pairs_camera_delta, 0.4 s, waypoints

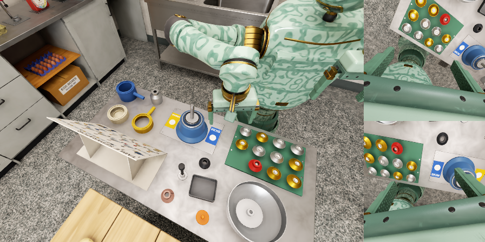R 157 -4 538, 15 56 81, -99 3 16, 110. L 424 -70 453, 4 57 82, -99 -6 9, 110. Base. Camera 758, -4 -57 -82

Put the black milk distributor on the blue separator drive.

R: position x=-11 y=-9 z=-9 rotation rx=+0.7 ry=-3.4 rz=+5.3 | L: position x=+0 y=+0 z=+0 | base forward=+0 left=-1 turn_left=-0.1
